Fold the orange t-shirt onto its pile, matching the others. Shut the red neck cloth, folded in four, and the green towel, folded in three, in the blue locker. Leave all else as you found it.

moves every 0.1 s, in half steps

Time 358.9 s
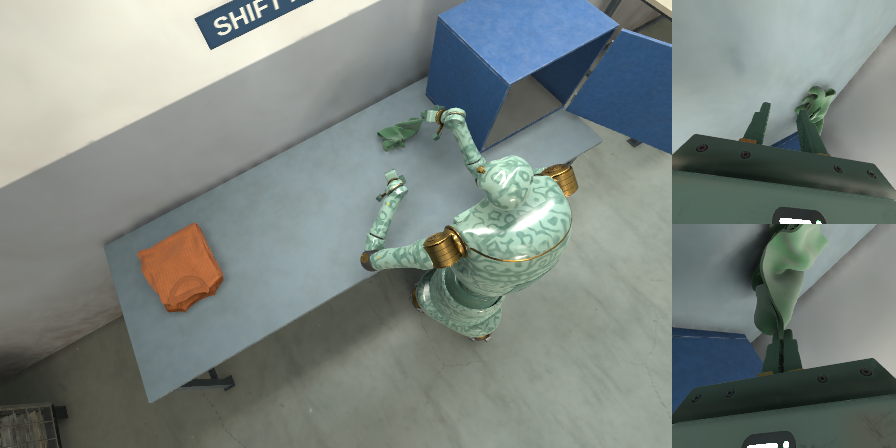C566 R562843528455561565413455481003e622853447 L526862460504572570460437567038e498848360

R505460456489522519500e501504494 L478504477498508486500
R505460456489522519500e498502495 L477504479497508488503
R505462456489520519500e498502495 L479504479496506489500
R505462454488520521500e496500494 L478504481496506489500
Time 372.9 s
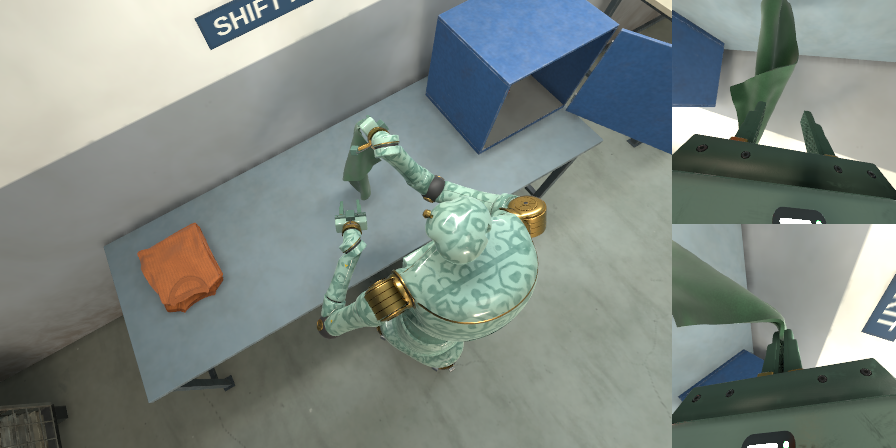C566 R496757456470550581447420530003e554789405 L480806405494537593400500494050e460820294

hold
hold
hold
hold
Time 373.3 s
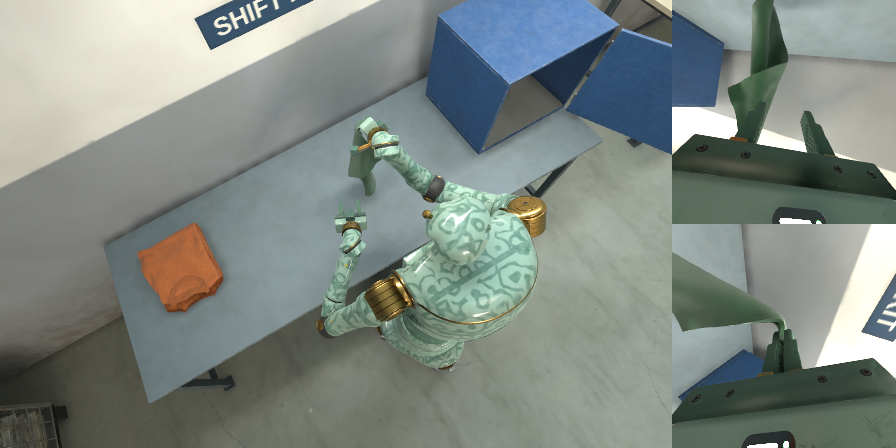C566 R496757456470550581447420530003e554789405 L480806405494537593400500494050e460820294

hold
hold
hold
hold
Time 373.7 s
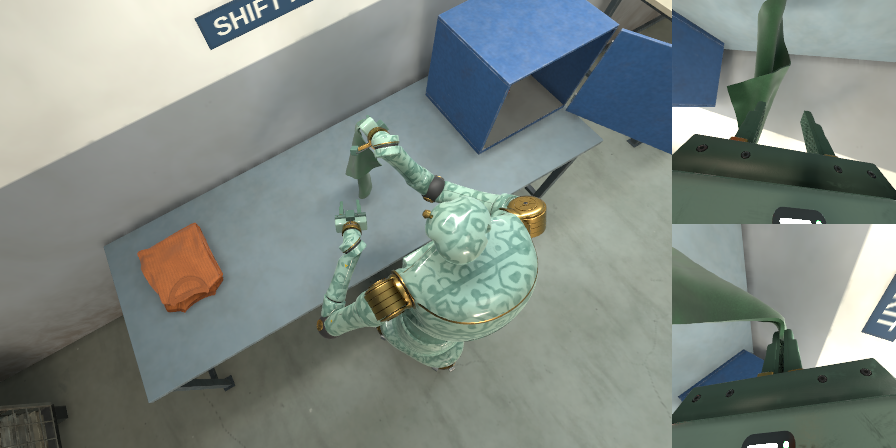C566 R496757456470550581447420529003e554789405 L480806405494537593400500494050e460820294

hold
hold
hold
hold
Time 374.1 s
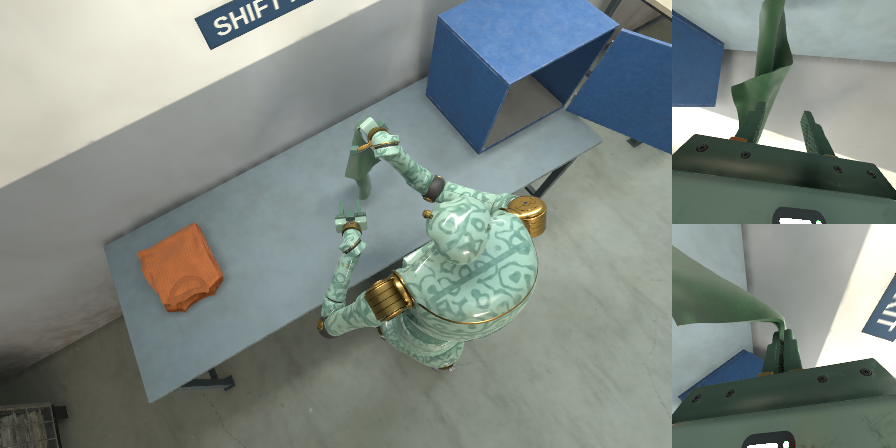C566 R496757456470550581447420529003e554789405 L480806405494537593400500494050e460820294

hold
hold
hold
hold
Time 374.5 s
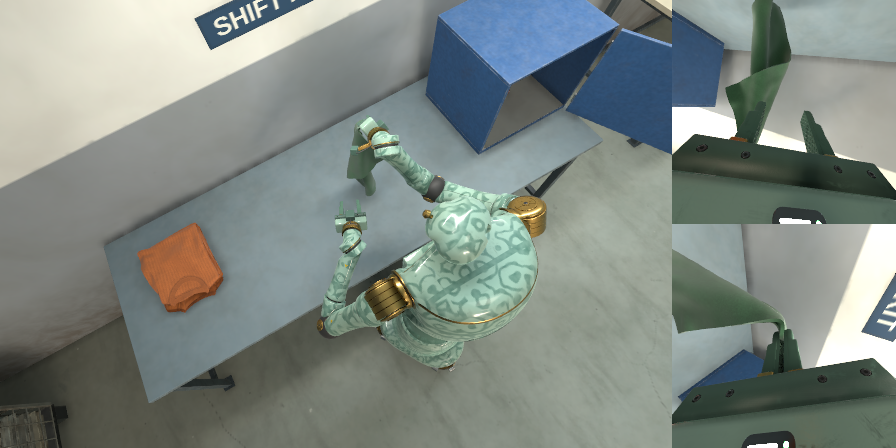C566 R496757456470550581447420530003e554789405 L480806405494537593400500494050e460820294

hold
hold
hold
hold
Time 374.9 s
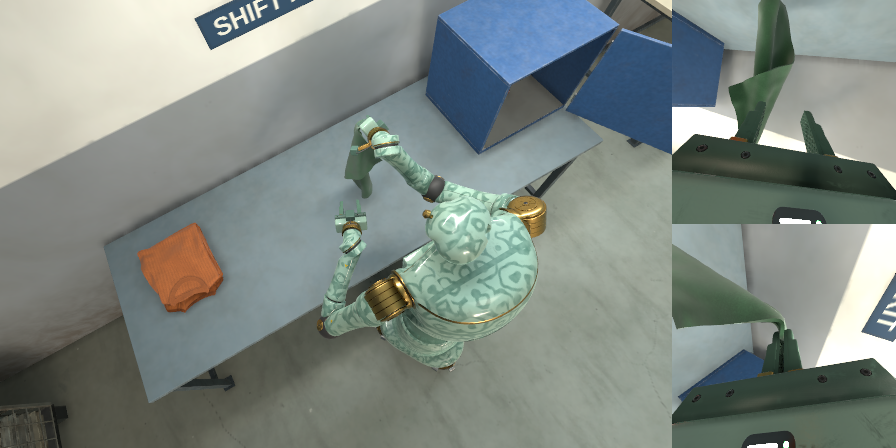C566 R496757456470550581447420530003e554789405 L480806405494537593400500494050e460820294

hold
hold
hold
hold
